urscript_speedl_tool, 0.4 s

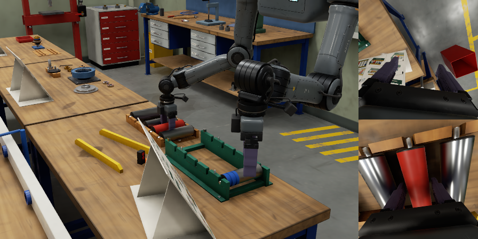R -63 754 1831, 0 100 0, 52 0 -86, 62. L 161 465 913, 0 100 0, -14 0 -99, 94. Base. Camera 789, -1 36 93, 100 1 0

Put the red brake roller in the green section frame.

speedl(in_tool([0.000, 0.000, 0.000, 0.00, 0.00, 0.01]), a=5) # right
rq_move(151) # right
speedl(in_tool([0.000, 0.000, 0.000, 0.00, 0.00, 0.00]), a=5) # left
rq_move(0) # left
set_base([0.000, 0.000, 0.000])
